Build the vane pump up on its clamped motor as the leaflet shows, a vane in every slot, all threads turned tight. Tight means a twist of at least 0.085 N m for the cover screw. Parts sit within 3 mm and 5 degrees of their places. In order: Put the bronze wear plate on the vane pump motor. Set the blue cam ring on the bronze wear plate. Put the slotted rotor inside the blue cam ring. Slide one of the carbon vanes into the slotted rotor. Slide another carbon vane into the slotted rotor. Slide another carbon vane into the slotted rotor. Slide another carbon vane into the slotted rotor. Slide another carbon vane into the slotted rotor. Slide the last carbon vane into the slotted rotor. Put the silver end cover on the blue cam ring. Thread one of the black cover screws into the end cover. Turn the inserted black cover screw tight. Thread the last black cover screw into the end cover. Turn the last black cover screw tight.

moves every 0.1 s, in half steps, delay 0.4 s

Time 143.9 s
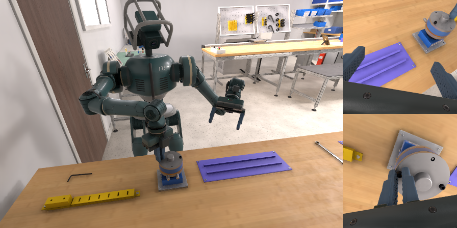C529 R483619377500600500581500559009e416570410 L551603406459558430414501551110e574626496

R499502498500610500500
R499502498500610500500
R499502498500612500500
R499502498500612500500e503514501
R499502498500612500500
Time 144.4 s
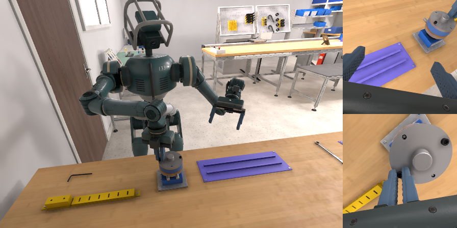C529 R484619377500600500592500460009e416571410 L551603406459558430414500551110e574626496

R499502498500610500500
R499502498500610500500
R499502498500612500500
R500502500500610500500
R500502500500610500500
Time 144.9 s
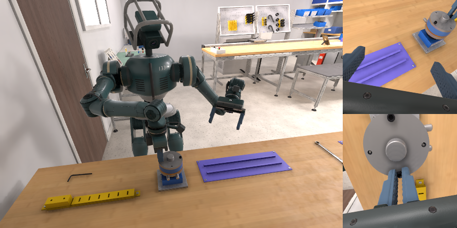C529 R484619377500600500513500401009e416573410 L551603406459558430414500551110e574626496

R500502500500612500500
R500502500500610500500
R500504500500610500500
R500504500500610500500
R500502500500610500500
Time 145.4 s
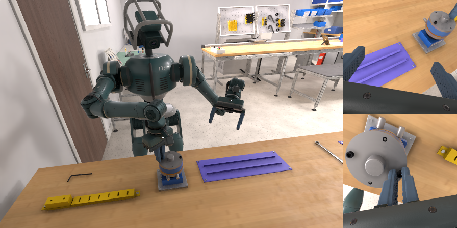C529 R484619377500600500421500438009e416574410 L551603406459558430414500551110e574626496

R500504500500610500500
R500504500500612500500
R500504500500612500500
R500504500500610500500
R500504500500612500500
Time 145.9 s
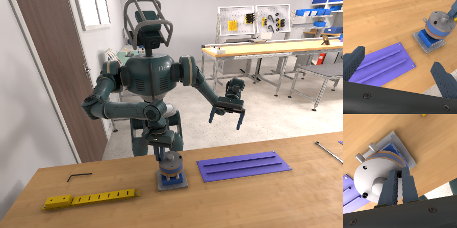C529 R484619377500600500406500535009e417576410 L551603406459558430414500551110e574626496

R500504500500604500500e502516503
R500504500500570500500
R500504500500534500510
R500504500500510500508
R500504500500502500500
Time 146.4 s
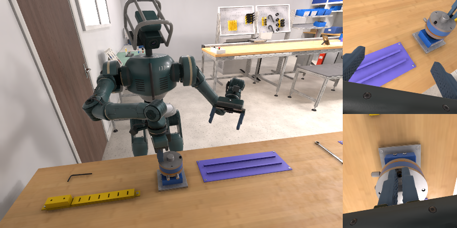C529 R483619377500600500483500599009e417578410 L551603406459558430414500551110e574626496

hold
R500498500
hold
hold
hold
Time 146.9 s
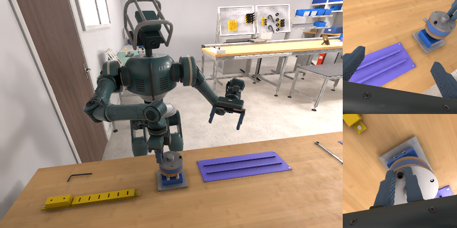C529 R483619377500600500517500599017e418579411 L551603406459558430414500551110e574626496

R500500500500454500500
R500500500500408500500
R500500500500390500500
R502498499500388500500
R502498499500388500500
R500500500500388500500
R500500500500388500500
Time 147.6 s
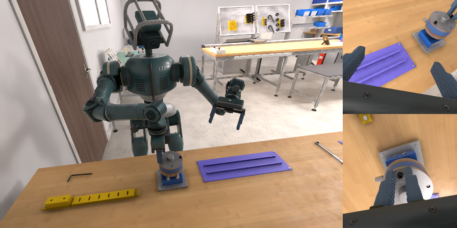C529 R483619377500600500484500599017e417578411 L551603406459558430414500551110e574626496

R500500500500388500500
R500500500500388500500
R500500500500390500500
R500500500500390500500
R500498500500386500500
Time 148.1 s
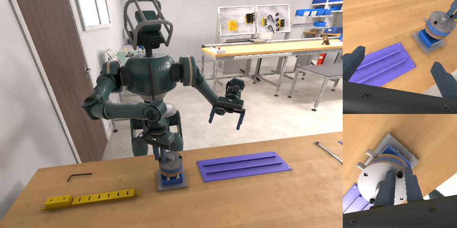C529 R484619377500600500407500536017e417575410 L551603406459558430414500551110e574626496

R500498500500388500500
R500500500500390500500e500502500
R500500500500388500500
R501500502500388500500
R500500500500388500500
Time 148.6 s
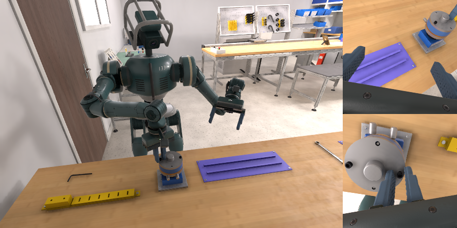C529 R484619377500600500422500438017e416573410 L551603406459558430414500551110e574626496

R500500500500390500500
R500500500500388500500
R500500500500390500500
R500500500500388500500
R500498500500388500500
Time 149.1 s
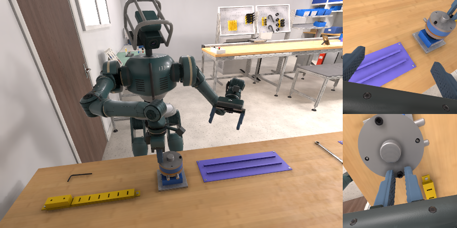C529 R484619377500600500513500401017e416572410 L551603406459558430414500551110e574626496

R500498500500388500500
R500500500500388500500
R500500500500388500500
R500500500500388500500
R500500500498388501500
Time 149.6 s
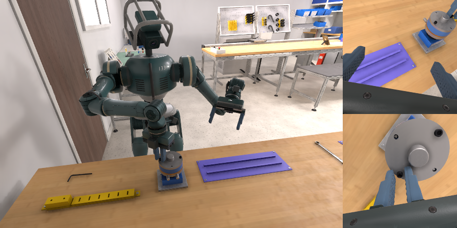C529 R484619377500600500592500460017e415571410 L551603406459558430414500551110e574626496

R502500499498396501500
R502500499500434500500
R500500500500476500500
R500500500500496500500
R500500500500500500483
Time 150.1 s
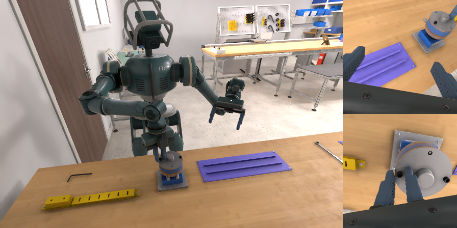C529 R484619377500600500581500559017e415570410 L551603406459558430414500551110e574626496

hold
hold
hold
R501500502500508500500
R501500502500546500500
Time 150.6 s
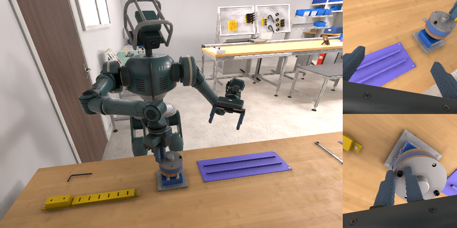C529 R484619377500600500560500580015e416569410 L551603406459558430414500551110e574626496

R501500502500586500500
R501500502500606500500
R501500502502610499500e504512500
R501500502502610499500
R501500502500610500500
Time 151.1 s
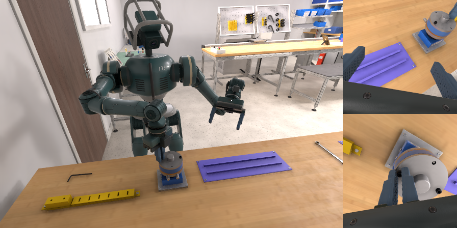C529 R484619377500600500571500571008e416569410 L551603406459558430414500551110e574626496

R501500502500612500500
R501500502500612500500
R503500501500612500500
R503500501499610498500
R503500501499612498500
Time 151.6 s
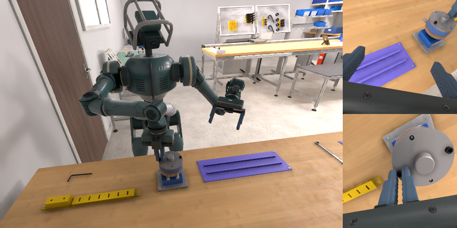C529 R483619377500600500598500478008e416571410 L551603406459558430414501551110e574626496

R503500501501610497500
R503500501501612497500
R503500501500612500500
R503500501500610500500
R503500501499610498500
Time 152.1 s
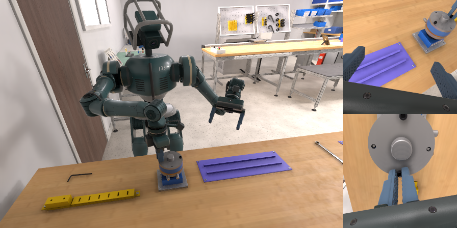C529 R483619377499600500531500405008e416572410 L551603406459558430414500551110e574626496

R502500499499610498500
R502500499500610500500
R502500499500612500500
R502500499500612500500
R502500499500612500500e504516502
